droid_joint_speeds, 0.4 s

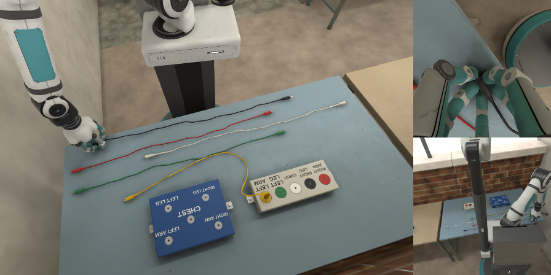R joints 50 38 118 -2 22 -148, 350 -354 835, 1 -4 -100, -17 98 -4, 26, tips 0 -23 146, 14 -4 146, 12 16 146, -12 16 146, -12 -3 147. Torso joints 719. Base. Camera 731 74 1522, -46 0 -89, 9 99 -5

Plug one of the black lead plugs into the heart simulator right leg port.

[0.00, -0.06, 0.02, 0.00, 0.04, 0.00, 0.85, 0.000, 0.000, 0.000, 0.000, 0.000, 0.000, 0.000, 0.000, 0.000, 0.000, 0.000, 0.000, 0.000, 0.000, 0.000, 0.000, 0.000, 0.000, 0.000]
